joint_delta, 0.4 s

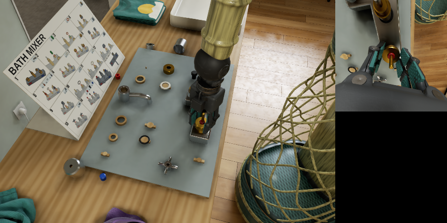R joints 127 -17 12 117 0 -8 168, 587 -23 90, 0 0 -100, -55 84 0, 39. Torso joints 815. Camera 845 462 797, -18 -60 -78, -96 29 0

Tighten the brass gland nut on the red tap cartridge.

R502501501501495499494511
